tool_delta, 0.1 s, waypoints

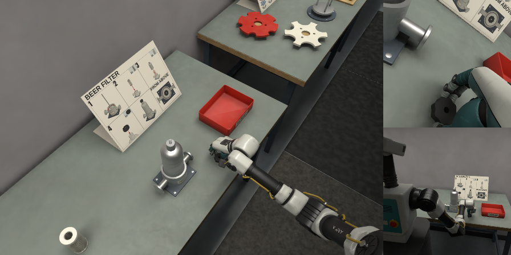R 103 1072 614, 0 100 0, -67 0 74, 36, tips 15 20 124, 24 71 125, 6 72 125, -10 42 56, -22 41 51. Base. Camera 1911, -1 81 58, 100 1 0

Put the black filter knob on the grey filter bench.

R500500501500500500486t502520495i498490498m500490497r500500501l500500500 B500500500
